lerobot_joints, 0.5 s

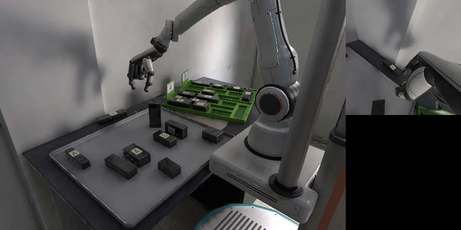R joints 3 15 106 31 40 -53, 662 91 169, -10 24 -97, 96 27 -3, 32, tips 22 30 177, 21 103 178, 9 62 105, -14 57 94, -30 55 84. Torso joints 427. Camera -193 732 573, 62 -63 -46, -71 -70 0
{"j1.pos": 2.9, "j2.pos": 15.4, "j3.pos": 105.6, "j4.pos": 30.8, "j5.pos": 40.5, "j6.pos": -53.5, "grip.pos": 23, "thumb_x.pos": 21.8, "thumb_y.pos": 29.5, "thumb_z.pos": 176.5, "index_x.pos": 21.1, "index_y.pos": 103.2, "index_z.pos": 178.3, "middle_x.pos": 9.1, "middle_y.pos": 61.8, "middle_z.pos": 105.1, "ring_x.pos": -14.0, "ring_y.pos": 57.2, "ring_z.pos": 94.0, "little_x.pos": -30.1, "little_y.pos": 55.4, "little_z.pos": 84.3, "t1.pos": 427.1}

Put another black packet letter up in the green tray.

{"j1.pos": 15.4, "j2.pos": 33.7, "j3.pos": 93.0, "j4.pos": 33.6, "j5.pos": 81.1, "j6.pos": -90.2, "grip.pos": 23, "thumb_x.pos": 22.4, "thumb_y.pos": 29.0, "thumb_z.pos": 176.5, "index_x.pos": 20.9, "index_y.pos": 102.6, "index_z.pos": 178.2, "middle_x.pos": 9.0, "middle_y.pos": 62.0, "middle_z.pos": 104.9, "ring_x.pos": -14.2, "ring_y.pos": 57.3, "ring_z.pos": 94.2, "little_x.pos": -30.4, "little_y.pos": 56.1, "little_z.pos": 83.7, "t1.pos": 427.0}
